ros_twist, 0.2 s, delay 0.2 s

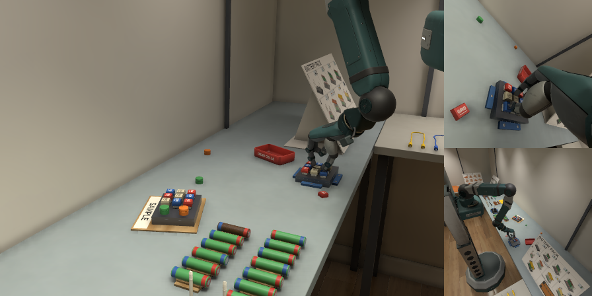R 345 -194 49, 7 -23 -97, 90 -41 16, 6, tips 12 34 122, 15 67 126, 7 44 74. Base. Camera 164 833 426, 39 -87 -31, -91 -41 1

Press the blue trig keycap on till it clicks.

twist: {linear: {x: 0.000, y: 0.001, z: 0.064}, angular: {x: 0.00, y: 0.00, z: 0.00}}
gripper: {position: 0.021}
thumb: {thumb_x: 0.006, thumb_y: -0.018, thumb_z: 0.003}
index: {index_x: 0.000, index_y: 0.000, index_z: 0.000}
middle: {middle_x: 0.000, middle_y: 0.000, middle_z: 0.000}
cmd_vel: {linear: {x: 0.000, y: 0.000}, angular: {z: 0.00}}
